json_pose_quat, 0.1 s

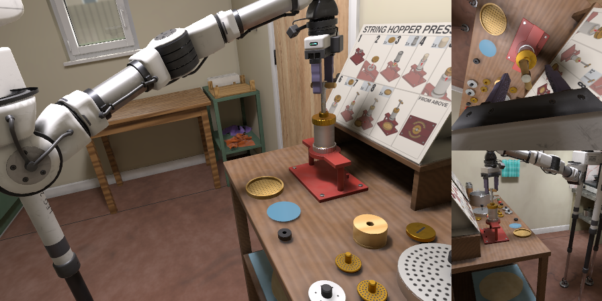R 850 279 278, 0 0 -100, 62 79 0, 72. Base. Camera 593 -474 467, -2 92 -40, 99 -5 -15
{"arm": {"position": [0.850, 0.279, 0.278], "rotation": [0.002, 0.328, 0.945, 0.001], "gripper": 0.072}, "base": [0.000, 0.000, 0.000]}

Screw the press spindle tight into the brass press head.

{"arm": {"rotation": [0.001, 0.328, 0.945, 0.002], "gripper": 0.032}}
